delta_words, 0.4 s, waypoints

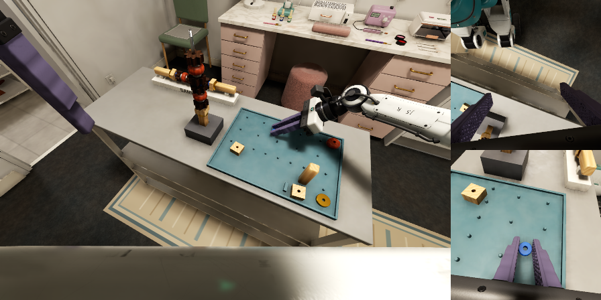R 192 485 431, -63 74 23, 35 0 94, 24. L -269 172 159, 0 100 0, -99 0 -10, 128. Camera 1256, 0 82 57, 100 0 0

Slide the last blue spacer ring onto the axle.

R left 1 up 27 tipaway 0 close 24 L right 0
